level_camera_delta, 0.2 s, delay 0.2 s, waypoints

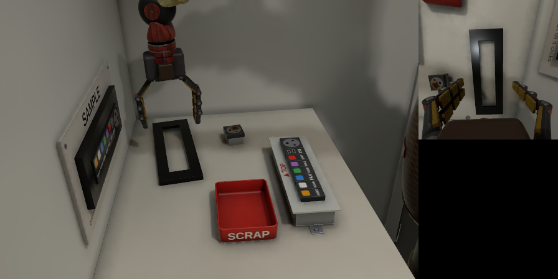R -121 459 900, 1 100 0, -98 1 -18, 116. Camera 544, -3 50 87, 100 5 0

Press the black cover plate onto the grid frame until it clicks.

R500510499500500501500
